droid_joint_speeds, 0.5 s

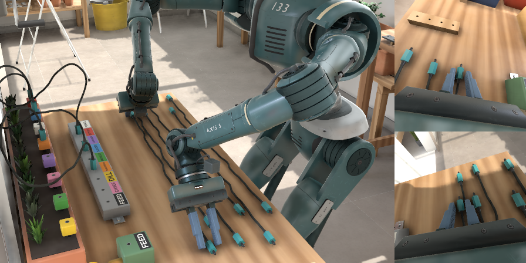R joints 93 21 -125 97 79 -100 -10, 424 -239 20, -1 -71 -70, -100 3 -2, 24. L joints 93 45 -126 100 61 -95 -29, 443 389 16, 2 71 -70, 100 -3 0, 24. Torso joints 354. Base. Camera 767 1131 688, -33 -82 -46, -93 37 0

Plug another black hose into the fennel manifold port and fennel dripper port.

[0.08, -0.05, 0.10, 0.03, 0.11, -0.12, 0.01, 0.79, 0.00, 0.00, 0.00, 0.00, 0.00, 0.00, 0.00, 0.79, 0.000, 0.000, 0.000, 0.000]
